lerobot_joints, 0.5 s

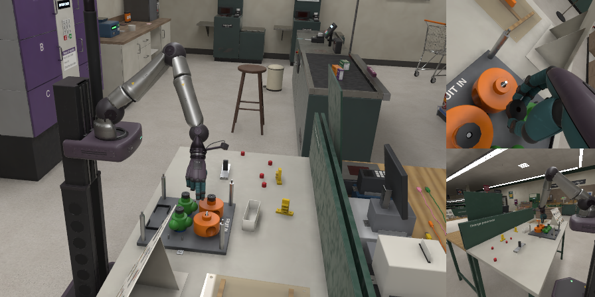R joints -23 50 -44 111 -10 20 85, 479 -194 144, -1 0 -100, 14 -99 0, 25, tips 15 26 124, 24 66 125, 6 65 125, -10 43 56, -22 41 51. Torso joints 828. Base. Camera 724 -1582 964, -11 91 -40, 99 13 4
{"j1.pos": -22.9, "j2.pos": 49.6, "j3.pos": -44.4, "j4.pos": 110.5, "j5.pos": -9.9, "j6.pos": 19.7, "j7.pos": 84.6, "grip.pos": 26, "thumb_x.pos": 15.1, "thumb_y.pos": 25.6, "thumb_z.pos": 124.2, "index_x.pos": 23.7, "index_y.pos": 65.7, "index_z.pos": 125.2, "middle_x.pos": 6.5, "middle_y.pos": 65.3, "middle_z.pos": 124.6, "ring_x.pos": -10.0, "ring_y.pos": 43.0, "ring_z.pos": 56.1, "little_x.pos": -21.7, "little_y.pos": 41.5, "little_z.pos": 51.1, "t1.pos": 828.4, "forward.pos": 0.0, "left.pos": 0.0, "turn_left.pos": 0.0}

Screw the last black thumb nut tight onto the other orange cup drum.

{"j1.pos": -11.7, "j2.pos": 53.9, "j3.pos": -39.6, "j4.pos": 101.7, "j5.pos": -11.5, "j6.pos": 17.5, "j7.pos": 80.0, "grip.pos": 10, "thumb_x.pos": 17.0, "thumb_y.pos": 45.3, "thumb_z.pos": 118.3, "index_x.pos": 22.1, "index_y.pos": 55.1, "index_z.pos": 122.2, "middle_x.pos": 5.8, "middle_y.pos": 58.1, "middle_z.pos": 121.8, "ring_x.pos": -10.1, "ring_y.pos": 43.3, "ring_z.pos": 55.8, "little_x.pos": -21.1, "little_y.pos": 41.1, "little_z.pos": 51.2, "t1.pos": 828.8, "forward.pos": 0.0, "left.pos": 0.0, "turn_left.pos": 0.0}
